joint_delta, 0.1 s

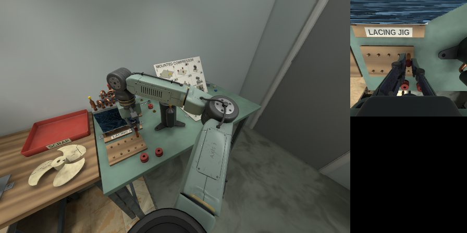R joints 40 103 -76 105 107 -100 45, 677 120 76, 0 0 -100, 40 -92 0, 13. Torso joints 592. Base. Head -9 39. Camera 241 -13 483, 77 -12 -63, -15 -99 0

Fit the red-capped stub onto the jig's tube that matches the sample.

R499518512489519491497498 T501
